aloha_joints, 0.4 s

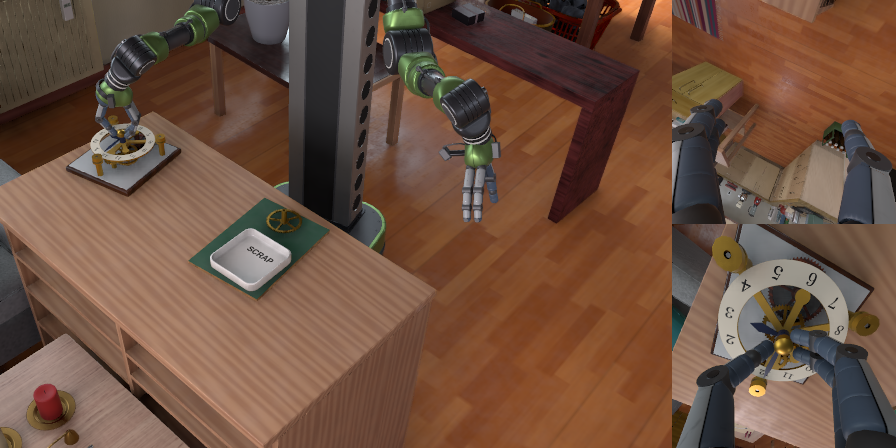R joints 1 6 91 -34 -77 -118, 537 -287 899, 0 1 -100, -48 88 1, 18, tips 0 -19 145, 12 16 145, -12 17 146. L joints 41 35 73 -29 -110 -44, 532 686 1057, 33 34 -88, -94 6 -33, 126, tips 0 75 145, 12 -74 147, -12 -74 147. Torso joints 747. Base. Camera 1766 919 2073, -68 -31 -67, -45 89 4
[0.715, 0.616, 1.281, -0.509, -1.921, -0.764, 1.00, 0.000, 0.075, 0.145, 0.012, -0.074, 0.147, -0.012, -0.074, 0.147, 0.017, 0.101, 1.593, -0.602, -1.344, -2.056, 0.15, 0.000, -0.019, 0.145, 0.012, 0.016, 0.145, -0.012, 0.017, 0.146, 0.747, 0.000, 0.000, 0.000]

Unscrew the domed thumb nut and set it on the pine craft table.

[0.716, 0.615, 1.283, -0.509, -1.922, -0.765, 1.00, 0.000, 0.075, 0.145, 0.012, -0.074, 0.147, -0.012, -0.074, 0.147, 0.005, 0.270, 1.374, -0.676, -1.875, -1.313, 0.06, 0.000, -0.015, 0.143, 0.012, 0.012, 0.144, -0.012, 0.013, 0.145, 0.746, 0.000, 0.000, 0.000]
